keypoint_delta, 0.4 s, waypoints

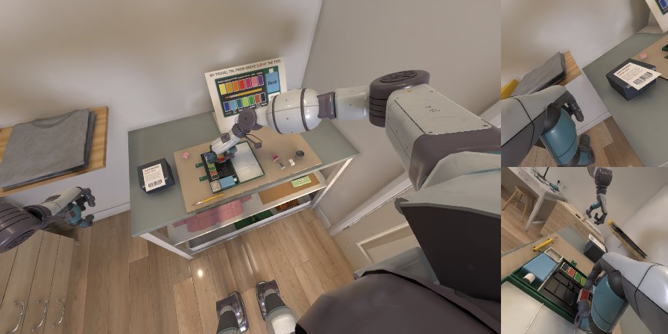R -137 693 505, -20 98 8, -92 -15 -37, 13, tips 25 35 134, 27 79 136, 9 56 78. L -557 621 223, 0 100 -1, 38 -1 -92, 17, tips 24 -32 133, 26 -84 135, 8 -54 93. Camera 733, 0 83 55, 100 0 0

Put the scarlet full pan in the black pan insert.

R499511508494500481517504490t500505498i501494497m500500500 L500500500502500496499500504t500500500i500500500m500500500
